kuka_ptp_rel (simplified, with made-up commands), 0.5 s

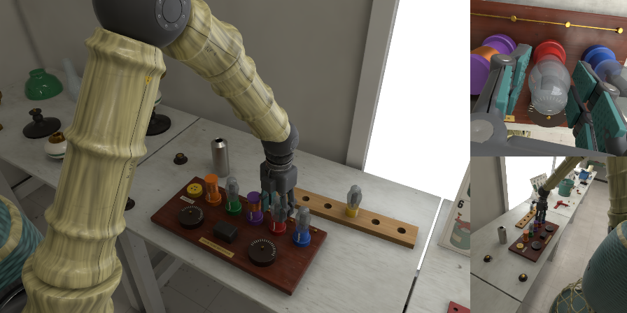R joints 154 6 -11 119 0 -34 4, 625 -341 115, 0 1 -100, -27 -96 -1, 48. Torso joints 486. Camera -33 -620 852, 67 41 -62, 48 -87 -5

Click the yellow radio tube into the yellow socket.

PTP_REL {A1 3.20, A2 0.11, A3 0.09, A4 -1.22, A5 -1.18, A6 -4.38, A7 -1.76}
GRIP(49.2)
